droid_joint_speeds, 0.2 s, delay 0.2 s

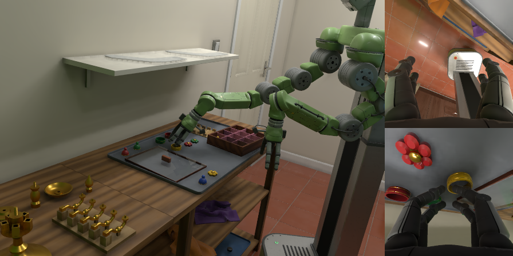R joints -19 54 -3 36 152 65 91, 779 12 38, 55 4 -84, -7 100 0, 12, tips 18 -14 147, 18 14 147, -18 14 146, -18 -14 146. L joints 4 -55 89 78 121 146 -153, 363 218 86, 0 0 -100, 0 -100 0, 126, tips 18 74 147, 18 -74 147, -18 -74 147, -18 74 147. Torso joints 708. Base. Camera 688 1586 657, 1 -95 -33, -99 -4 11

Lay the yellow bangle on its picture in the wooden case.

[0.00, 0.01, -0.01, -0.01, 0.00, -0.01, 0.01, 1.00, 0.000, 0.019, 0.000, 0.000, -0.016, 0.000, 0.000, -0.014, 0.000, 0.000, 0.016, 0.000, 0.00, 0.00, 0.00, 0.00, 0.00, 0.00, 0.00, 0.00, 0.000, 0.000, 0.000, 0.000, 0.000, 0.000, 0.000, 0.000, 0.000, 0.000, 0.000, 0.000, 0.000, 0.000, 0.000, 0.00]
